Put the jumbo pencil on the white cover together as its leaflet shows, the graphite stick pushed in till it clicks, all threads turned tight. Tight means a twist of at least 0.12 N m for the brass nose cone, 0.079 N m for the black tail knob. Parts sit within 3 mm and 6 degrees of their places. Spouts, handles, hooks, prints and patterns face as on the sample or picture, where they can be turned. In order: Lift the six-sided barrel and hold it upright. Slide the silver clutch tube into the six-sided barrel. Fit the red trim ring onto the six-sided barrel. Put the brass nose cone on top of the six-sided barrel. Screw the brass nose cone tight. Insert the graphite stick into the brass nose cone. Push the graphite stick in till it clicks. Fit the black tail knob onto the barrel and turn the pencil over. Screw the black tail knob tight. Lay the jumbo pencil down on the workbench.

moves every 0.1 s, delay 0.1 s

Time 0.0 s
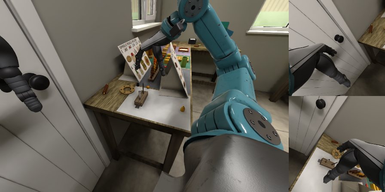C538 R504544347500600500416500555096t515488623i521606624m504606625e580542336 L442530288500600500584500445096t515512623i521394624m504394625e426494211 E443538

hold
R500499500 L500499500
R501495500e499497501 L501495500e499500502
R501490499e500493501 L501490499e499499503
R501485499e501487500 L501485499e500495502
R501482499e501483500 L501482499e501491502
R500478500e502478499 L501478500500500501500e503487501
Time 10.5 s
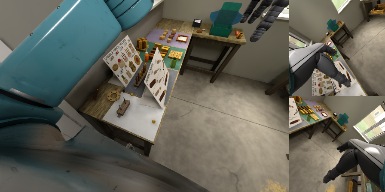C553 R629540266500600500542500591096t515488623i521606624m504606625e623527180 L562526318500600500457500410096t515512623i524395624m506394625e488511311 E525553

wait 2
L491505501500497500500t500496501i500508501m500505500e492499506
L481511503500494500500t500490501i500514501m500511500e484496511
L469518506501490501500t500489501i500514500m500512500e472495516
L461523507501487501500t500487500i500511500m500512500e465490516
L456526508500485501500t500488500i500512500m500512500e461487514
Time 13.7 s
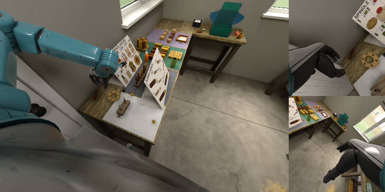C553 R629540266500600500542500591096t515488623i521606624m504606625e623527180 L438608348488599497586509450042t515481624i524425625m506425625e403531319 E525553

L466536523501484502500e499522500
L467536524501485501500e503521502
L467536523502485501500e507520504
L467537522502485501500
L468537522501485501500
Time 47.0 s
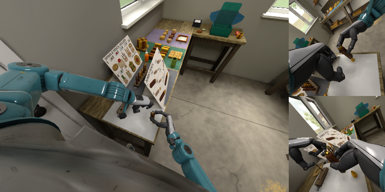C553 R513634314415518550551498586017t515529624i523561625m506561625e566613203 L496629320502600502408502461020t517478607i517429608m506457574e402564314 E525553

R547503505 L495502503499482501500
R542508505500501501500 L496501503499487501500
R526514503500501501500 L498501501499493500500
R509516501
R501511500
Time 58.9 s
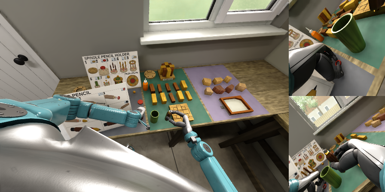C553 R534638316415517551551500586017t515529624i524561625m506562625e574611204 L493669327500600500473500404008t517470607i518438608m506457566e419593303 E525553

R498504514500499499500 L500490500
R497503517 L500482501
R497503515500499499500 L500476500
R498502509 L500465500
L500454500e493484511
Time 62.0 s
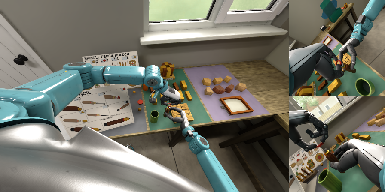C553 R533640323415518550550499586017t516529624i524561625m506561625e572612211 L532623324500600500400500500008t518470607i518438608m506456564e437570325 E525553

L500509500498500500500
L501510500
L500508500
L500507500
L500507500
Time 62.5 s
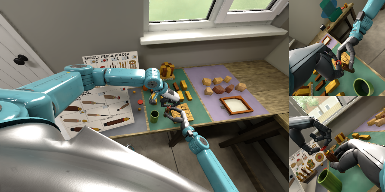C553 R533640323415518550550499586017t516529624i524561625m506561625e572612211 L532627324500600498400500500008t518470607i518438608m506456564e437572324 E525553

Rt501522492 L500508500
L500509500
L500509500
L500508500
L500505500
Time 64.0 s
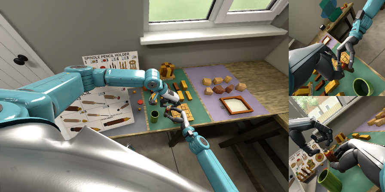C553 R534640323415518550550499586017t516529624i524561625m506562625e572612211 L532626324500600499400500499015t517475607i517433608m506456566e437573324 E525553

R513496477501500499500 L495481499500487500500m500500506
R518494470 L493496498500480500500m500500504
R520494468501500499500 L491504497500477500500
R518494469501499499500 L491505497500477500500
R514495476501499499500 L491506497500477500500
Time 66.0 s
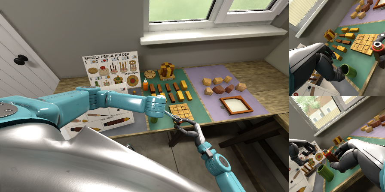C553 R545637303415519550550496586017t516529624i524561625m506562625e580608191 L518628319500600500474500404020t517478607i517428608m506456574e441589312 E525553

Lt501502504i499496506m500500505
Lt501511513i501486515m499495523
Lt502523517i501474516m499472544
Lt498530512i507473510m500448544
Lt499524504i506482502m501445527
Lt498512499i505493499m502462507
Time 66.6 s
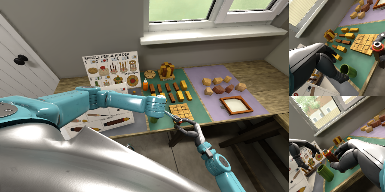C553 R545637303415519550550496586017t516529624i524561625m506562625e580608191 L518628319500600500473500404079t517504625i520398625m505421623e441589313 E525553

Lt499505498i502498499m501482500
Lt499501500
Lt499501500
hold
B498501498
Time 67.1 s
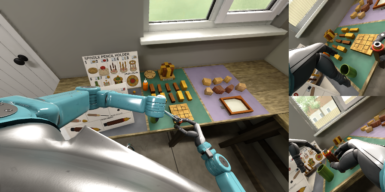C553 R545637303415519550550496586017t516529624i524561625m506562625e580608191 L518628319500600500473500404096t515512623i523398626m506394625e441589313 E525553

B490504489
B478509475
L498499498 B465514460
B455519449
B449523441
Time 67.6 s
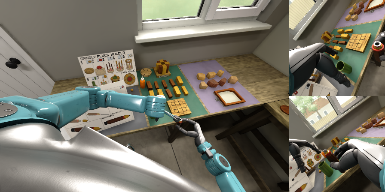C553 R545637303415519550550496587017t516529624i524561625m506562625e582608194 L518628319500600500473500404096t515512623i523398626m506393625e440589313 E525553

B446524437
B446524437
B448523441
B454520448
B464516458
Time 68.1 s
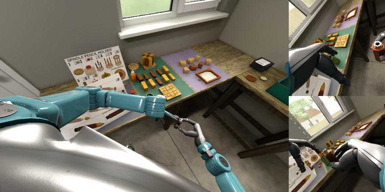C553 R545637303416519550550496586017t516529624i524561625m506562625e580608191 L518628320500600500473500404096t515512623i523398626m506393625e441589313 E525553

B475511470
B488505485
B496502495
B495502498
B489505495
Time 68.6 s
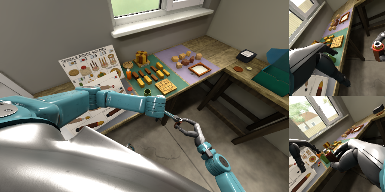C553 R545637303416519550550496586017t516529624i524561625m506562625e580608190 L518628319500600500473500404096t515512623i523398626m506393625e440589312 E525553

B482509492
B476513489
B470516486
B466519483
B461522481
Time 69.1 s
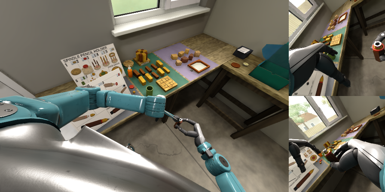C553 R545637303415519550550496587017t516529624i524561625m506562625e582608192 L518628319500600500473500404096t515512623i523398626m506393625e441589313 E525553

B456524479
B452526478
B449528476
B447530474
B444532472
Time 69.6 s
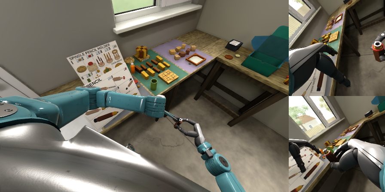C553 R545637303415519550550496587017t516529624i524561625m506562625e583608194 L518628319500600500473500404096t515512623i523398626m506393625e442589314 E525553

B441533472
B439534471
B439535470
B438535470
B438535470
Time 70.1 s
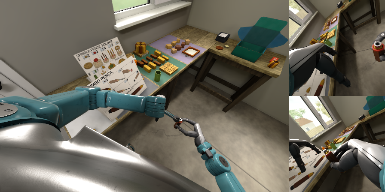C553 R545637303415519550550496586017t516529624i524561625m506562625e584608194 L518628319500600500473500404096t515512623i523398626m506393625e443589314 E525553

B438535470
B439534471
B441533471
B443532472
B446530474
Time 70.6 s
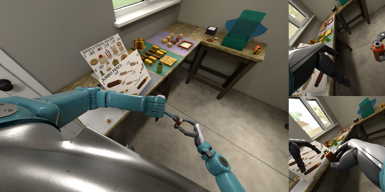C553 R545637303416519550550496586017t516529624i524561625m506562625e580608191 L518628319500600500473500404096t515512623i523398626m506393625e441589313 E525553

B449528476
B452527477
B456525478
B460522481
B465519483
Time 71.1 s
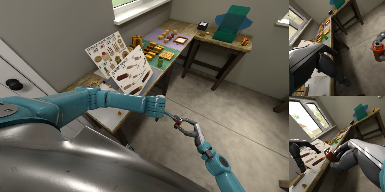C553 R545637303416519550550496586017t516529624i524561625m506562625e583608193 L518628319500600500473500404096t515512623i523398626m506393625e442589314 E525553

Rt503522493i498488496m500490496 B470516486
B475513488
B481510491
B487507494
B493504496
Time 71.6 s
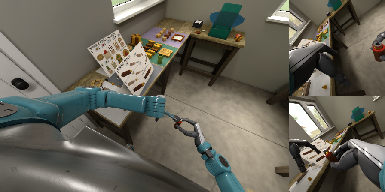C553 R545637303416519550550496586017t516529624i524561625m507562625e580608191 L518628320500600500473500404096t515512623i523398626m506393625e441589313 E525553

B497503499
B498510501
B497523502
B495537503
B493548504
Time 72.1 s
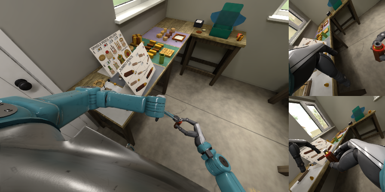C553 R545637303415519550550496587017t516529624i524561625m507562625e581608190 L518628320500600500473500404096t515512623i523398626m506393625e442589312 E525553

B492555505
B492559505
B492560506
B492558505
B493552505
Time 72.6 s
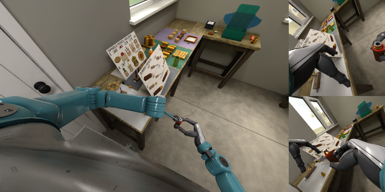C553 R545637303415519550550496586017t516529624i524561625m507562625e583608189 L518628319500600500473500404096t515512623i523398626m506393625e444589312 E525553

B494543504
B495531503
B497518501
hold
hold
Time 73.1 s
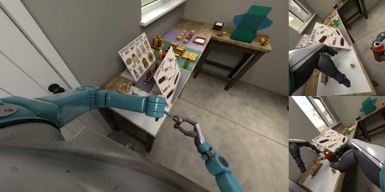C553 R546637303416520550550496586017t516529624i524561625m507562625e581608190 L519628319500600500473500404096t515512623i523398626m506393625e442589312 E525553

hold
hold
hold
hold
hold
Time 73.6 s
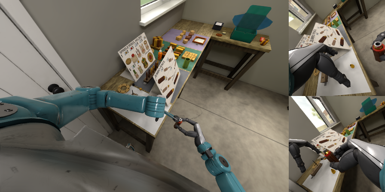C553 R545637303415519550550496586017t516529624i524561625m507562625e580608190 L518628319500600500473500404096t515512623i523398626m506393625e441589312 E525553

L501508503500503500500t500495501i501501500m500504500
L502518506500506500500t500489501i501507500m500510500
L504530510500510500500t500487501i500508499m500512500
L505539513500513500500t500488501i500506499m500512500
L505543514500514500500i500507499m500512500
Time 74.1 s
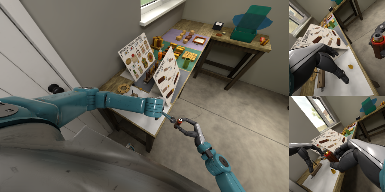C553 R545637303415519550550496586017t516529624i524561625m507562625e580608191 L520637322500600500463500407081t515502624i524407626m506404625e438590312 E525553

L504541513500513499500i500511500m500512500e494500499
L503533508500509499500t500499498i500511500m500511500
L502523504t500494499i500505500m500505500
L501512500t500491499i500504500m500504500
Lt500501500i500502500m500501500
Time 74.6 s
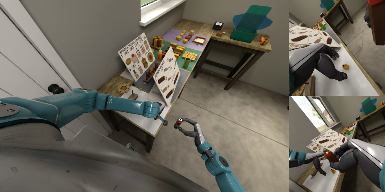C553 R545637303415519550550496586017t516529624i524561625m507562625e580608191 L521654327500600500449500414059t515492625i524418626m506419625e436591311 E525553

Lt500497500i500505500m500505500
L500500500t500496500i500501500m500501500
Lt500495500i500501500m500501500
Lt500499500i500499500m500499500
Lt500499500m500499500
Lt500499500
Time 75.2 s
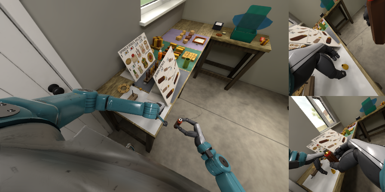C553 R545637303415519550550496586017t516529624i524561625m507562625e580608191 L521654327500600500449500414051t515487625i524421626m506421625e436591310 E525553

hold
L500503500t500495500i500505500m500505500
L501510500t500495500
L501515500t500495500i500505500m500505500
L500517500t500495500i500506500m500505500
L500516500501500500500t500496500i500506500m500505500
L500515500t500496500i500506500m500505500
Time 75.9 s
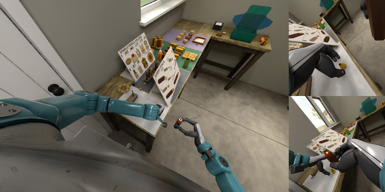C553 R545637303415519550550496586017t516529624i524561625m507562625e580608191 L521660327500600500449500414039t515481625i524427626m506427625e437593308 E525553

L500511500t500495500i500506500m500505500
Lt500495500i500506500m500505500
Lt500495500i500506500m500505500
L500500500t499495500i500506500m500505500
Lt499495500i500506500m500505500
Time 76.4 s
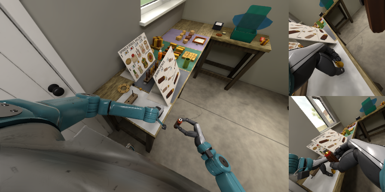C553 R545637303415519550550496586017t516529624i524561625m507562625e580608191 L521664327500600501449501414024t516474625i524437626m506435625e438595307 E525553

Lt500495500i500506500m500505500
Lt500499500i500501500m500505500
Lt501495499i500503499m500501499
Lt501487497i499506498m500504498
Lt502481494i498509496m500506496
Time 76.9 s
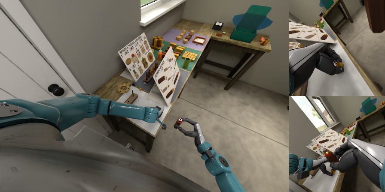C553 R545637303415519550550496586017t516529624i524561625m507562625e580608191 L521664327500600501449501414017t515472625i524441626m506440626e438595307 E525553

Li498509497
Lt502482495i498510497m499508497
Lt502483495
L500499500
L500492500
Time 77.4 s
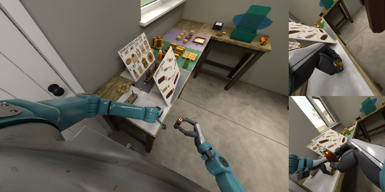C553 R545637303415519550550496586017t516529624i524561625m507562625e580608191 L521664327500600501449501414014t515469625i524442626m506440625e438595307 E525553

L499482499500499500500e497493507
L497472496500498500500
R499500500 L495465493500497500500
R493502502 L492459489500495500500t502481494i497511496m500508497
R485505506 L490455486500494500500i497512495m500509496
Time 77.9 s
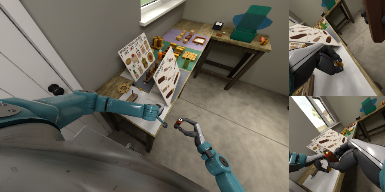C553 R545637303415519550550496586017t516529624i524561625m507562625e580608191 L520654325500600501452501412014t515469625i524442626m506440625e436592309 E525553

R475508510 L489453485500494501500e496492508
R466510513499500501500 L489453485499494501500e500491509
R461512515 L490455486500493500500e503493507
R459513515t504522492 L490461486500494500500e506495505
R460513514499500500500 L493478490500496501500
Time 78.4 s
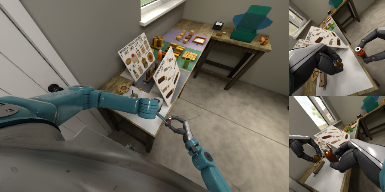C553 R531641308415519550550497587017t516529624i524561625m507562625e570612197 L515629318500600501462501408013t514470625i524442626m506440625e434588313 E525553

R464511513 L496495494
R473509511499501500500 L499502497499499500500
R481506507
R490503503499500500500
hold
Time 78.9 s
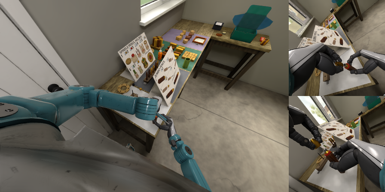C553 R515646315416519550551498586017t517529624i524561625m507561625e555614204 L513624315500600500466500406013t514470625i524442626m506440625e435588313 E525553

hold
hold
hold
L501502502500500499500
L502505503499500498500
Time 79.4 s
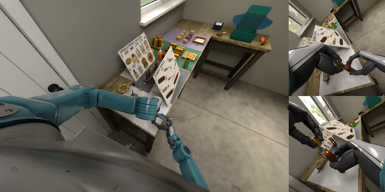C553 R514647315415519550550499586017t517529624i524561625m507561625e555614204 L513624315500600500466500406013t514470625i524442626m506440625e435588313 E525553

Rt501522493 L501506502
L500506501
L500507500
L500508500
L500508500
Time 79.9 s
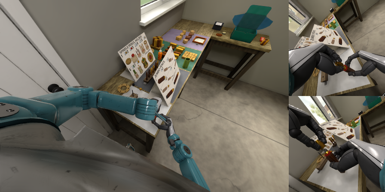C553 R514647315415519550550499586017t516529624i524561625m507561625e555614204 L513628316502600499466500406013t514470625i524442626m506440625e433589312 E525553

L499507500
L499508500
L500509500
hold
hold
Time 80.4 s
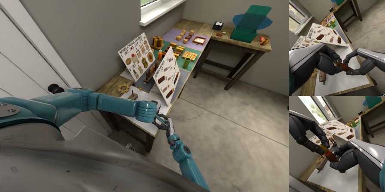C553 R514647315415519550550499586017t517529624i524561625m507561625e555614204 L513632315502600499466500406013t514470625i524442626m506440625e432590311 E525553

L500500500
hold
hold
L500500500500506500500
L500500500500513500500
L500500500500523500500
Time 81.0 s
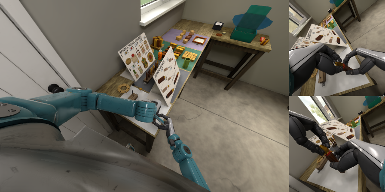C553 R514647315415519550550499586017t517529624i524561625m507561625e555614204 L513632315502600499460500408013t514470625i524442626m506440625e431590311 E525553

L500500500500532500500e475477511
L500501500499542500500
L500500500499548499500
L499501499499550499500
L499500499499550499500i498511496m500508497e494463518
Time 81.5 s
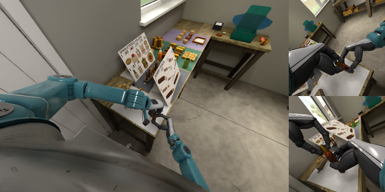C553 R514647315415519550550499586017t516529624i524561625m507561625e555614204 L513632315500600497411499454013t514470625i524442626m506440625e420578316 E525553

L500500500499547500500
L500500501499543500500e513467519
L500500501499540499500
L500500501499540499500
L500500500499542500500
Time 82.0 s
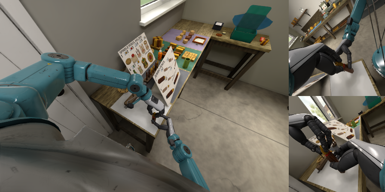C553 R514647315415519550551499586017t516529624i524561625m507561625e554614204 L513632315499600497405500531013t514470625i524442626m506440625e422562325 E525553

L500500500499546500500
L500500500499550500500
L500500499499552500500
L500500499499553500500e550501502
L500500500499553500500
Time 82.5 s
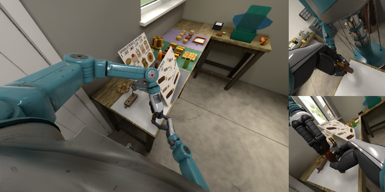C553 R514647315415519550550499586017t516529624i524561625m507561625e555614204 L512632315497600498461501592013t514470625i524442626m506440625e439564327 E525553

L500500500500553500500
L500500500500552500500e548492496
L500499500500552500500
L500499500500545501500e536492493
L500500500500535501500
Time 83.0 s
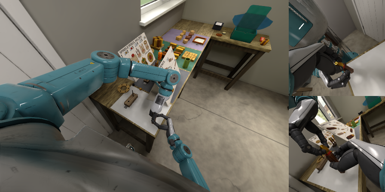C553 R514647315415519550550499586017t517529624i524561625m507561625e555614204 L512632315497600500551501586013t514470625i524442626m506440625e463561326 E525553

L500500500500521501500
L500500500
hold
hold
L500500500500499500500t503484495i498509497m500507497
L500500500500497500500t501493499i499504499m500503499
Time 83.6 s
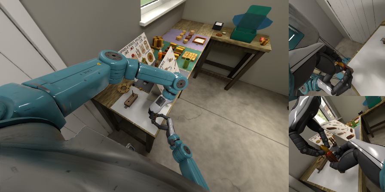C553 R514647315415519550550499586017t517529624i524561625m507561625e555614204 L512632315496600501571502571013t514470625i524442626m506440625e470560324 E525553

L500500500500492500500t500501500i500499500m500499500
L500500500501486500500t500501500
L500501499501474499500t500501500i500498500m500498500e483501506
L501502498501463498500t500502500i500498500m500498500
L501502499501454498500t500504500i500495500m500496500
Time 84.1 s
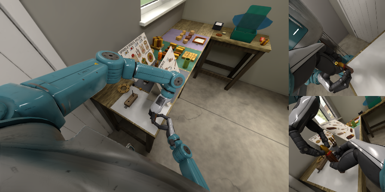C553 R514647315415519550550499586017t516529624i524561625m507561625e555614204 L512632315497600501554501584018t514472625i525440626m506438626e466561325 E525553

L500502499500450499500t501509499i499487499m500491499e457504506
L500502499500449499500i499487499m500491499
L501502499500448499500t501504500i499492500m500493500
L501501500500448499500e453499500
L500500501500449499500
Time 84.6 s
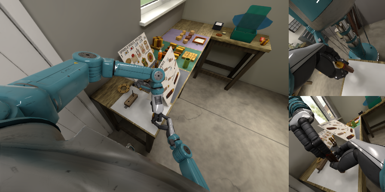C553 R514647315415519550550499586017t516529624i524561625m507561625e555614204 L513634315498600500468499595037t515480624i524427625m506428625e444563328 E525553

L500500501501452499500
L500500500501455500500
L501500500500457500500
L501500499499459500500e478511490
L501500499500460500500e478531482
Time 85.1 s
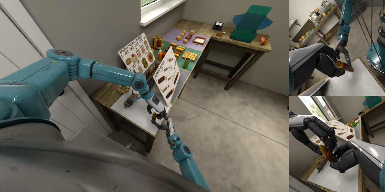C553 R514647315415519550550499586017t516529624i524561625m507561625e555614204 L513633315498600500408498538038t515480625i524427626m506427625e426560327 E525553

L500501501501456500500e481540477
L500500503501452500500
L500499503501449500500
L500500503502447500500
L500500502502447500500
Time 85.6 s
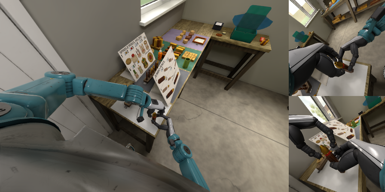C553 R514647315415519550550499586017t516529624i524561625m507561625e555614204 L513633315498600499408498460038t515480625i524427626m506427625e420577317 E525553

L500500501502448500500
L499500500501456500500e534527486
L499500500501466501500
L500500500501481501500
L500501500500493501500
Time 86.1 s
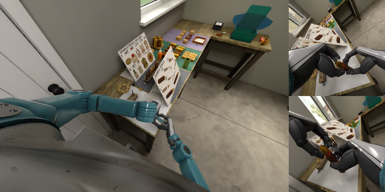C553 R514647315415519550550499586017t516529624i524561625m507561625e555614204 L513633316500600499468499405038t515480625i524427626m506427625e433592309 E525553

hold
hold
Ri498489497
hold
Lt500496500i500504500m500503500
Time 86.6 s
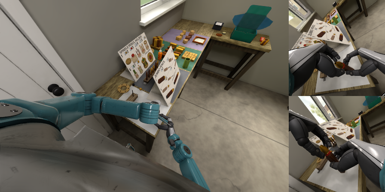C553 R514647315415519550550499586017t516529624i524561626m507561625e555614204 L513633316499600499474499404038t515480625i524427626m506427625e435593308 E525553

L500500499500501500500t500493500i500507500m500505500
L501499499500502500500m500505500
L501499500500502500500t500494500i500507500m500505500
L500500500500502500500t500495500i500507500m500505500
L500500500500504500500t500495500i500507500m500505500
